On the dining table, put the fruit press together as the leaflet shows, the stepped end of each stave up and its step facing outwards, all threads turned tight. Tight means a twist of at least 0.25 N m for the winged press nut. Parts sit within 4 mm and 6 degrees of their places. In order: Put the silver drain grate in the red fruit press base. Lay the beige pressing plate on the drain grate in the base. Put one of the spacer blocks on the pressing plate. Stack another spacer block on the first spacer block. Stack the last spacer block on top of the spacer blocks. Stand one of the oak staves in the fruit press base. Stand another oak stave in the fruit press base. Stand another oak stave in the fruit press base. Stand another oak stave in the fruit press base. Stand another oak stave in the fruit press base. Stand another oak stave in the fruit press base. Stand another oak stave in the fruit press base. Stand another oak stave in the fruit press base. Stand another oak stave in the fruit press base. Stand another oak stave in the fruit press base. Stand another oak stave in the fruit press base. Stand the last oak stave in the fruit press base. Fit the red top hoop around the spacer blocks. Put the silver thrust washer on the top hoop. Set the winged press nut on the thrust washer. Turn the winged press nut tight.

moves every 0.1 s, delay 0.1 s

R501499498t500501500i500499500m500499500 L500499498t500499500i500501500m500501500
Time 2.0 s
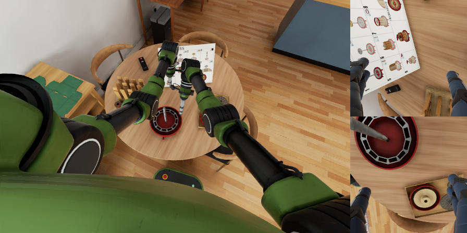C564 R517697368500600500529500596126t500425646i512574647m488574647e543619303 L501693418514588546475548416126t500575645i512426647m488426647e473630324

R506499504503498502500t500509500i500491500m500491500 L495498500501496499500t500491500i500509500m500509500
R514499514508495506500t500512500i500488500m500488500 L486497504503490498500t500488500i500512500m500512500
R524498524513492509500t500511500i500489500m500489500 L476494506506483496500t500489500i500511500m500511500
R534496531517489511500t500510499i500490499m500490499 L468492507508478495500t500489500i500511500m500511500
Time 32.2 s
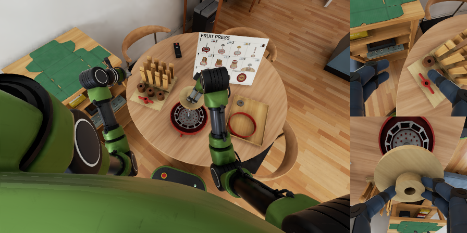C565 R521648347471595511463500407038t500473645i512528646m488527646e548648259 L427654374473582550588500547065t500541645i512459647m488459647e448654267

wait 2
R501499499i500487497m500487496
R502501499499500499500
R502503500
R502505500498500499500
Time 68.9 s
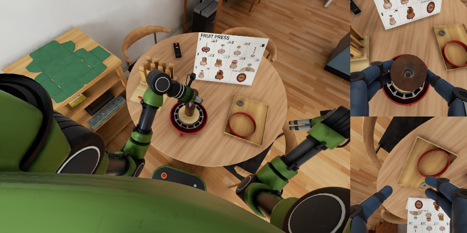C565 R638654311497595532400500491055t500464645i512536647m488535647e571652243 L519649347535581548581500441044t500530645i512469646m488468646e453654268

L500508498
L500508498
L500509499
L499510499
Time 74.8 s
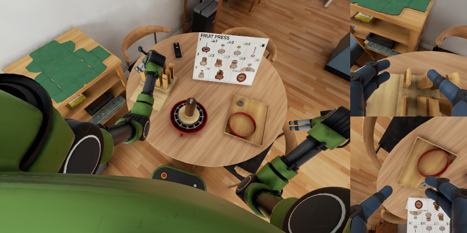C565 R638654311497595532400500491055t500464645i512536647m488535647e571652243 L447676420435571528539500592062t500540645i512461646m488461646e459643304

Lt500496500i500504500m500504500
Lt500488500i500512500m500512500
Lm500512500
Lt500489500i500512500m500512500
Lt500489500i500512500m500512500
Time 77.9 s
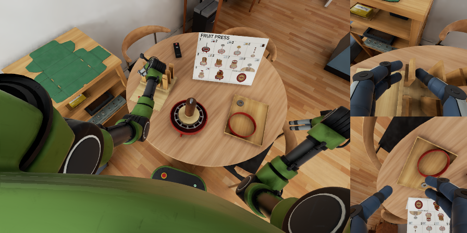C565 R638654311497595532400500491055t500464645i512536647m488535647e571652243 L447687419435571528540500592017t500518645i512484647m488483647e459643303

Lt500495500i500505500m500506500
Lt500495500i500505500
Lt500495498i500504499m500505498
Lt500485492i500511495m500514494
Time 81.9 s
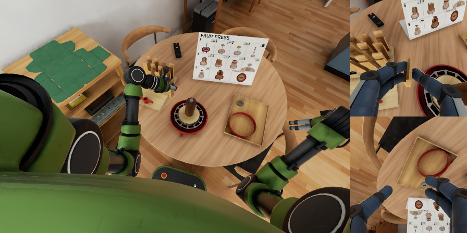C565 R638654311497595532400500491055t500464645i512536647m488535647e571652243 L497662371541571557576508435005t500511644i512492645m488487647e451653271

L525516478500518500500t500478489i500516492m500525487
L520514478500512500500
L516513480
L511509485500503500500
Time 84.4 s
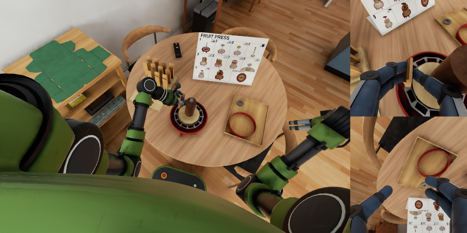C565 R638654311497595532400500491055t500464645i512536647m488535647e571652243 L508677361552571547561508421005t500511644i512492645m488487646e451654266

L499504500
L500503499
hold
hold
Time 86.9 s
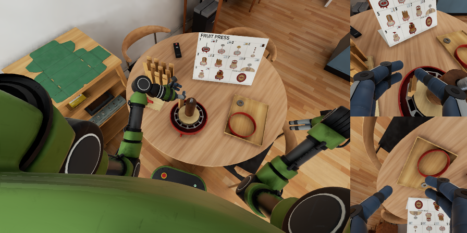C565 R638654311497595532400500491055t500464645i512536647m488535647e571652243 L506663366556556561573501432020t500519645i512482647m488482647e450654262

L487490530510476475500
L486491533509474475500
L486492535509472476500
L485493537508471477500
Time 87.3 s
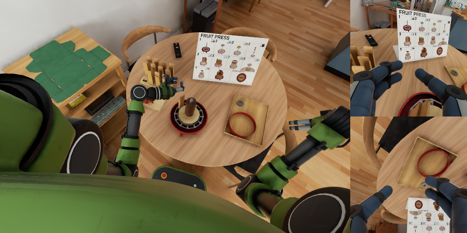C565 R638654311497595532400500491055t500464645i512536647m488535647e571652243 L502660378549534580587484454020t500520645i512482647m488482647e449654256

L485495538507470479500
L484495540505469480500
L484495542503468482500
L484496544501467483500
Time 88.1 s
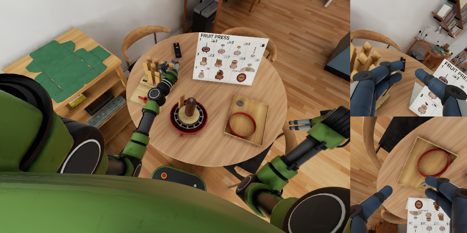C565 R638654311497595532400500491055t500464645i512536647m488535647e571652243 L490657407489522597584450521021t500520645i512482647m488482647e453654268

L487503543484468492500
L488507541481470494500
L490509539477472496500
L491512536474474498500
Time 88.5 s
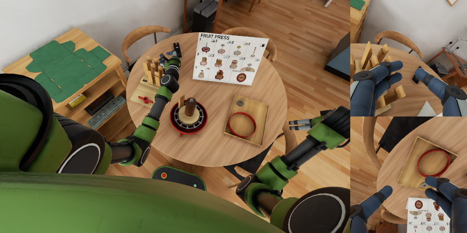C565 R638654311497595532400500491055t500464645i512536647m488535647e571652243 L485660421459542581566452558021t500520645i512482647m488482647e461650287

L492514532472476499500
L493516526470480501500
L494517520470483503500
L496516512472487504500
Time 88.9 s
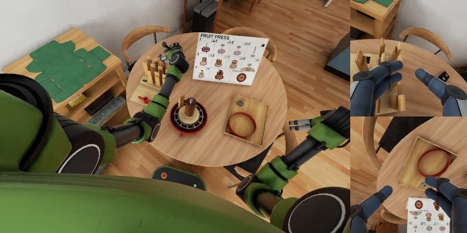C565 R638654311497595532400500491055t500464645i512536647m488535647e571652243 L482666430441563550548477585021t500520645i512482647m488482647e471638308

L498515506475490503500
L499516502483494502500
L499517500490497501500
L499514499
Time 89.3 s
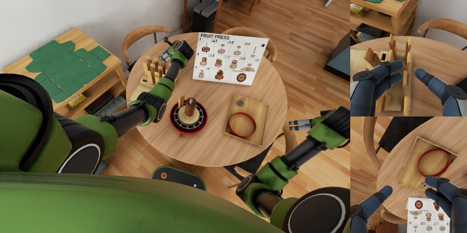C565 R638654311497595532400500491055t500464645i512536647m488535647e571652243 L481672432435570529540499592021t500520645i512482647m488482647e476628320

hold
hold
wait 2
L499504498t500499500i500502500m500502500
L499510497500499500500t500492497i500507498m500507498
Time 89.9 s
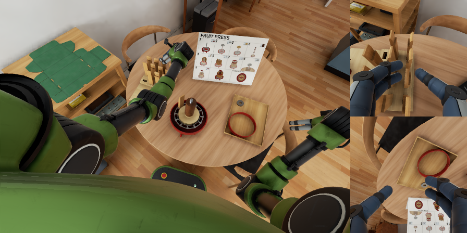C565 R638654311497595532400500491055t500464645i512536647m488535647e571652243 L481674432435571528540500592021t500520645i512482647m488482647e476627320

L499515497t500498499i500502499m500503499
L500516498t500491497i500507498m500507498
L500516499t500501501i500500501m500501500
L500516500t500495499i500504499m500504499
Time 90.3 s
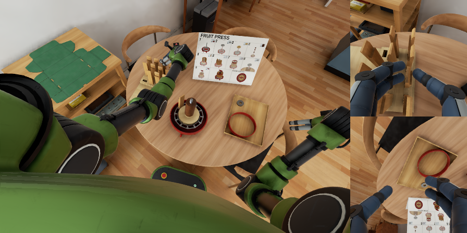C565 R638654311497595532400500491055t500464645i512536647m488535647e571652243 L481678431435571527539500592011t500515643i512486645m488487645e476627321

L499515500t500504502i500496501m500496501
L499514500t500504502
L499510499
Li500498501m500498501
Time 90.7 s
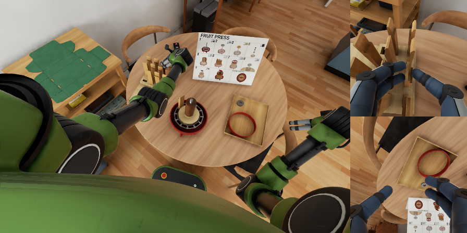C565 R638654311497595532400500491055t500464645i512536647m488535647e571652243 L481684431435570527539500592013t500516645i512485646m488486646e477625323

hold
hold
L499499499t500496500i500504500m500504500
L499500500t500495500i500505500m500505500
Lt500495500i500505500m500505500
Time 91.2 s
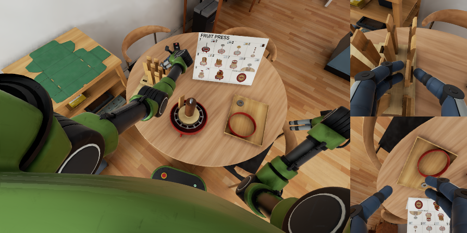C565 R638654311497595532400500491055t500464645i512536647m488535647e571652243 L482685431435571528539500592012t500515645i512485647m488486647e477625323

Lt500497499i500502499m500502499
Lt500490496i500508497m500508497
Lt500483491i500513494m500513494
Lt500483491i500514494m500515494
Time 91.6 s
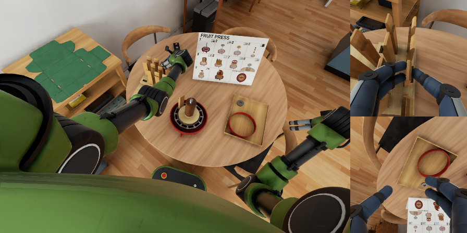C565 R638654311497595532400500491055t500464645i512536647m488535647e571652243 L482685432435571528539500592004t500510644i512489646m488489646e477624323

Lt500484492
hold
Li500514494
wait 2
L499498498
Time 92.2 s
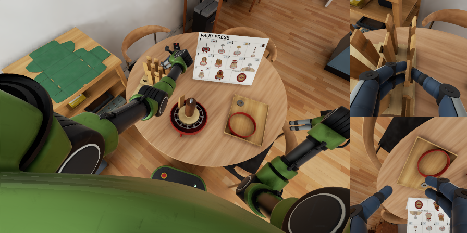C565 R638654311497595532400500491055t500464645i512536647m488535647e571652243 L482686432435571527539500592002t500509644i512490646m488490646e477624323

hold
hold
hold
L500490499
L500481499
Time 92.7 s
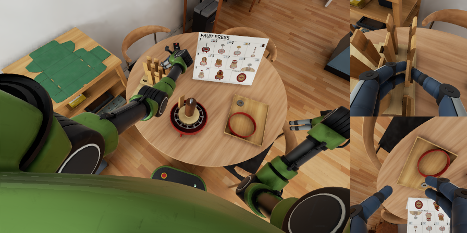C565 R638654311497595532400500491055t500464645i512536647m488535647e571652243 L482685431435571527539500592002t500509644i512490646m488490646e477625323

L500469499500500500500
L499460499
L499449499t500486493i500513494
L499441499
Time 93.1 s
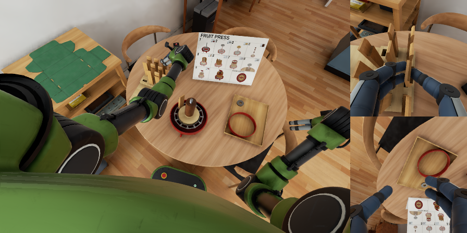C565 R638654311497595532400500491055t500464645i512536647m488535647e571652243 L482675431435571527539500592002t500509644i512490646m488490646e476627321

L500435497500497500500
L503433493500493500500
L509436484499490501500
L516442474499488501500
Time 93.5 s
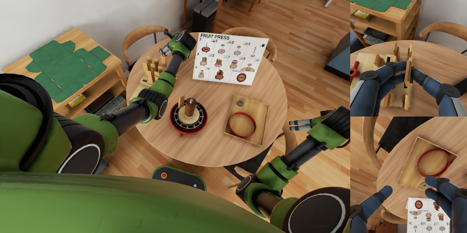C565 R638654311497595532400500491055t500464645i512536647m488535647e571652243 L482654430434571525535500594002t500510644i512490646m488490646e478625322

L523457461499487501500
L529471451499487500500
L532488444499487500500
L533499441499487500500
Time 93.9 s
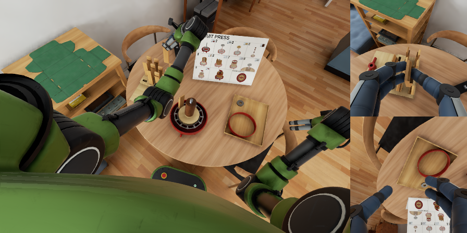C565 R638654311497595532400500491055t500464645i512536647m488535647e571652243 L490640417431571515522501597002t500510644i512490646m488490646e484625319

L533509441499486501500
L533516442499486501500
L533522443499487501500
L532525444499487500500
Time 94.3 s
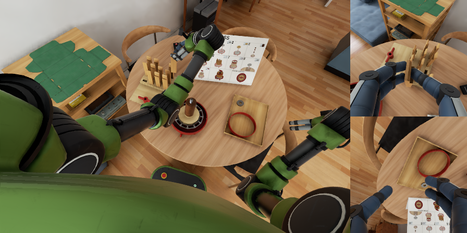C565 R638654311497595532400500491055t500464645i512536647m488535647e571652243 L500642401430571505509502600002t500510644i512490646m488490646e489627313

L530528446499487500500
L528530448499487500500
L526531451499488500500
L522531456499489500500
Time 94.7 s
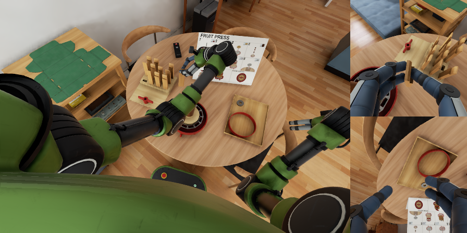C565 R638654311497595532400500491055t500464645i512536647m488535647e571652243 L512653380429571493493503600002t500510644i512490646m488490646e494630305

L517529463499491500500
L512528471499492500500
L507524479t500487494m500514493
L503520485
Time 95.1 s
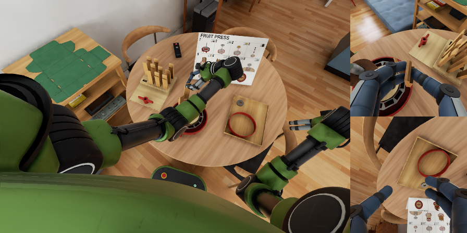C565 R637654311497595532400500491055t500464645i512536647m488535647e571652243 L518663368430570485483503598002t500510644i512490646m488490646e496631301

L500512491500499499500
L499506495
hold
hold
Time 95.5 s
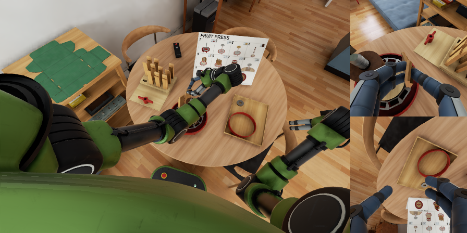C565 R637654311497595532400500491055t500464645i512536647m488535647e571652243 L519667365431571484481504598002t500510644i512490646m488490646e495632300

hold
hold
hold
L498499500
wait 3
L499500499
L499502498
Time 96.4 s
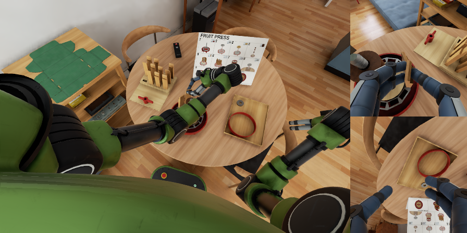C565 R637654311497595532400500491055t500464645i512536647m488535647e571652243 L519667365431571484481504598002t500510644i512490646m488490646e495632300

L498503497500501500500
L498505497
L498505498500501499500
L499506499
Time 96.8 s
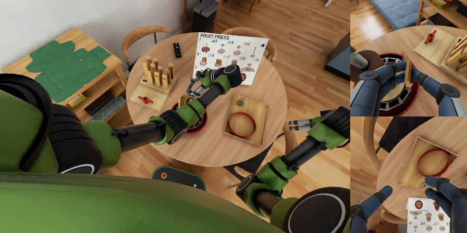C565 R637654311497595532400500491055t500464645i512536647m488535647e571652243 L518668365431571485482504598002t500510644i512490646m488490646e495633299

L499506499
L499506499
L499506499
L499506500
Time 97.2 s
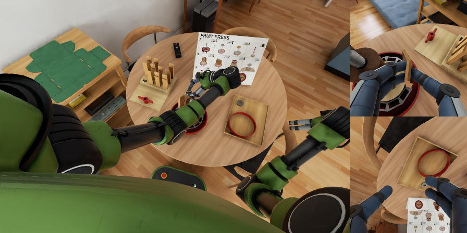C565 R638654311497595532400500491055t500464645i512536647m488535647e571652243 L518671365431571485482504598002t500510644i512490646m488490646e494633299

L499506500
L498506499i500514494m500515493
L498505499
L499506499
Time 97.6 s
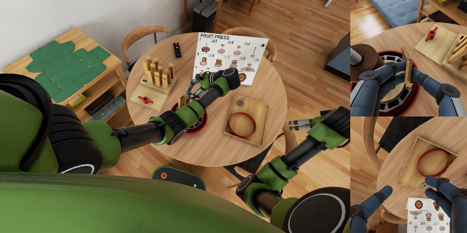C565 R637654311497595532400500491055t500464645i512536647m488535647e571652243 L518673365431571485482504598002t500510644i512490646m488490646e494633299

L499506499
L499506499
L499505499
L499505500
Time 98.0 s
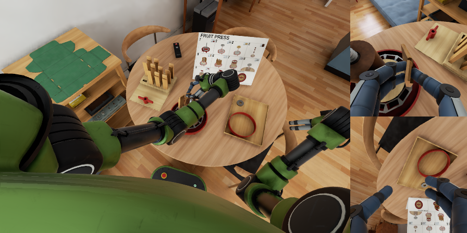C565 R637654311497595532400500491055t500464645i512536647m488535647e571652243 L518675365431571485482504598002t500510644i512490646m488490646e494633299

L499504500
hold
hold
L499499499
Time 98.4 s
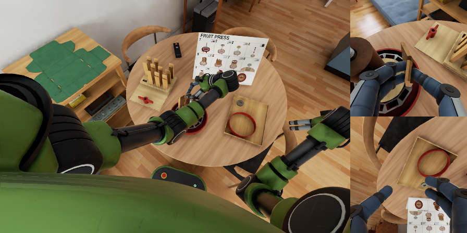C565 R637654311497595532400500491055t500464645i512536647m488535647e571652243 L519676365431571485482504598002t500510644i512490646m488490646e495633299

hold
hold
hold
hold
hold
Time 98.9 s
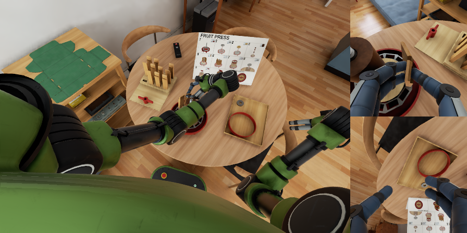C565 R637654311497595532400500491055t500464645i512536647m488535647e571652243 L519676365431571485482504598002t500510644i512490646m488490646e494633299

L498500499t500493498i500507497m500508497
Lt500499500i500501500m500501500
Lt500501500i500499500m500498500
Lt500502500i500497500m500497500
Lt500502499
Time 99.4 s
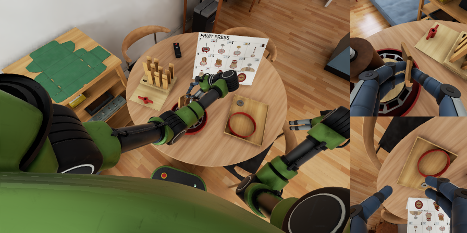C565 R638654311497595532400500491055t500464645i512536647m488535647e571652243 L518676365431571485482504598006t500512645i512488646m488488646e494633299

L499497500
L499490500
L499481501t500502501i500498500m500498500
L499470501500501500500t500502501
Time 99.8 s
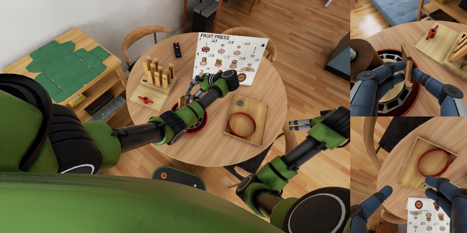C565 R637654311497595532400500491055t500464645i512536647m488535647e571652243 L518674365431571485482504598009t500513644i512487646m488487646e494633299

L496463505500502500500t500503501m500498500
L488464518500507501500t500502501i500499501
L478470534501511502500
L470479547501515503500
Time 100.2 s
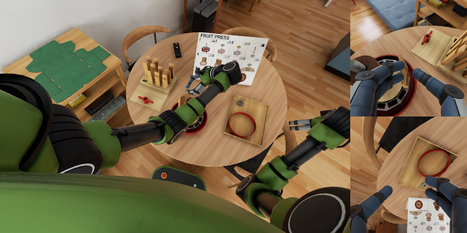C565 R637654311497595532400500491055t500464645i512536647m488535647e571652243 L517664368431571488487504599014t500516645i512485646m488485646e494633300

L465486553501517503500
L464492556501518502500
L463496556502518502500
L464501556502518502500
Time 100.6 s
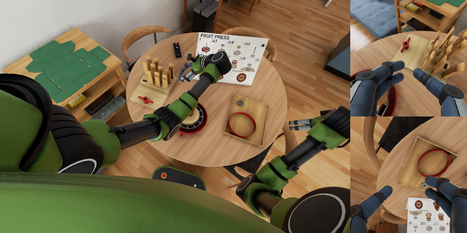C565 R637654311497595532400500491055t500464645i512536647m488535647e571652243 L504659389427569504508503600014t500516645i512485647m488485646e488634304

L464506555502519502500
L466512553502518502500
L468518548502517501500
L475525538502515501500
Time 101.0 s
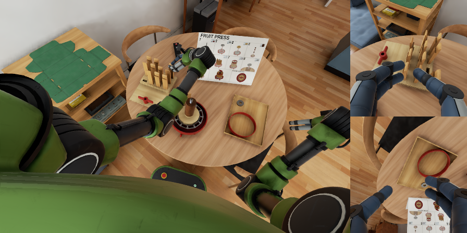C565 R638654311497595532400500491055t500464645i512536647m488535647e571652243 L493662408428567519528502596014t500516645i512485647m488485646e481635308

L481530526502513501500
L489531514502509500500
L495528505501506500500
L498519501
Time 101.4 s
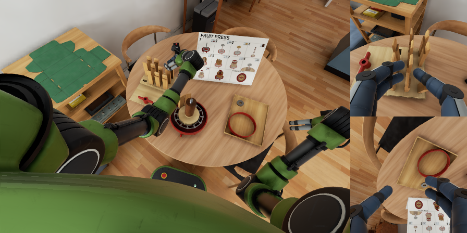C565 R638654311497595532400500491055t500464645i512536647m488535647e571652243 L489671415430566529539500592014t500516645i512485647m488485646e477637307

hold
hold
L499500499
hold
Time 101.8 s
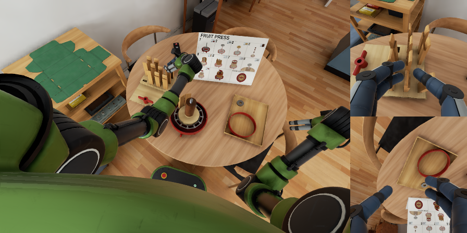C565 R638654311497595532400500491055t500464645i512536647m488535647e571652243 L489674415431566530540500592014t500516645i512485647m488485646e477637307

hold
L500503498t500501500i500499500m500499500
L500508497501499499500
L500512496
L499513497
L499513498
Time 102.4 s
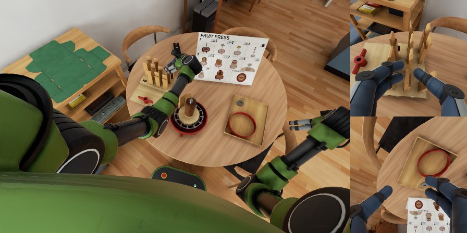C565 R638654311497595532400500491055t500464645i512536647m488535647e571652243 L489677414431566530539500592016t500517645i512484647m488484646e477637307

L499513499
L499513500
L500513500
L500512500
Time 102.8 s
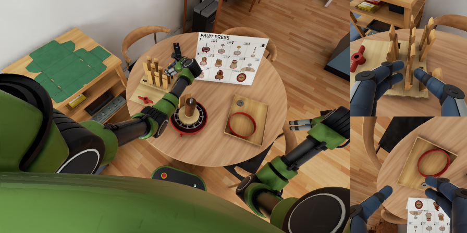C565 R638654311497595532400500491055t500464645i512536647m488535647e571652243 L489681414431566530539500592016t500517645i512484647m488484646e477637307

L500511500
L499507500
hold
hold
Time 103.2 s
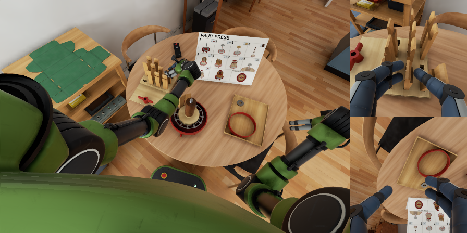C565 R638654311497595532400500491055t500464645i512536647m488535647e571652243 L489685415431566530539500592016t500517645i512484647m488484646e477636308

hold
L499500499t500496500i500505500m500503500
Lt500495500i500506500m500504500
Lt500495500m500504500
Lt500496500m500504500
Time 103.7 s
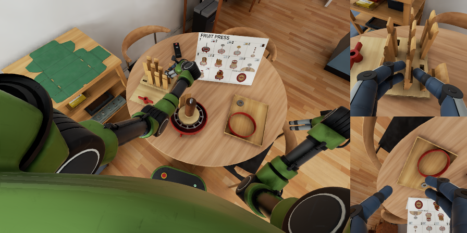C565 R638654311497595532400500491055t500464645i512536647m488535647e571652243 L489685415431566530539499592009t500514645i512488647m488487646e477636308

Lt500496498i500505498m500503499
Lt500489495i500510496m500508497
Lt500484492i500514494m500512495
Lt500486494i500512495m500511496
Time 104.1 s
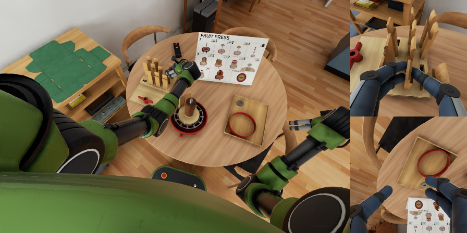C565 R638654311497595532400500491055t500464645i512536647m488535647e571652243 L489685415431566530539499592004t500511645i512490647m488489646e477636308

Lt500487494
Lm500510496
L499495499t500489495m500509496
L499488499i500511496
L499478500i500510496
L499467500
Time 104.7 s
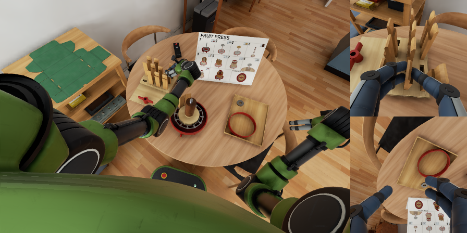C565 R638654311497595532400500491055t500464645i512536647m488535647e571652243 L489684415431566530539500592003t500510644i512491646m488490646e477637307

L506461494
L519460485499499500500
L533465475
L543471468499498501500
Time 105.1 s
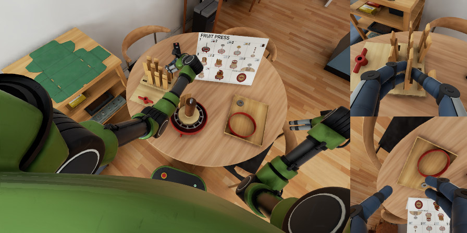C565 R638654311497595532400500491055t500464645i512536647m488535647e571652243 L493671412431566529539500592003t500510644i512491647m488489646e479637306

L548477462499498501500
L550481459499498501500
L550485457499498501500
L549487456499498501500
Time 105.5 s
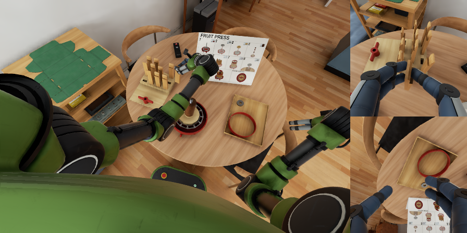C565 R638654311497595532400500491055t500464645i512536647m488535647e571652243 L508664400430566527537501593003t500510644i512491647m488489646e486636302

L547490453499498501500
L544493450498497501500
L537498448
L528503449
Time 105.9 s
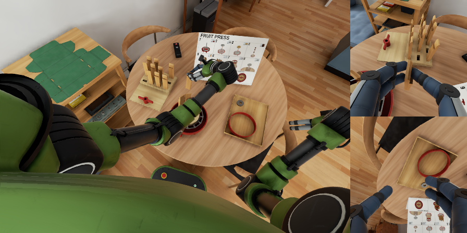C565 R638654311497595532400500491055t500464645i512536647m488535647e571652243 L524661384428565525535503594003t500510644i512491647m488489646e494635297

L515509452499498500500t500490496
L503512459
L495514467
L492512475
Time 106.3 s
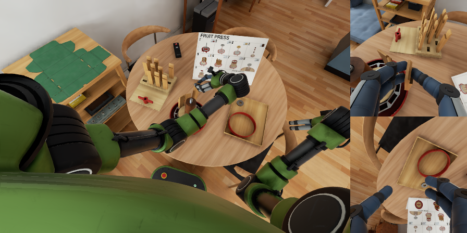C565 R637654311497595532400500491055t500464645i512536647m488535647e570652243 L530664369428565523534503594003t500510645i512491647m488490646e493638290

L493509483
L495505490
hold
hold
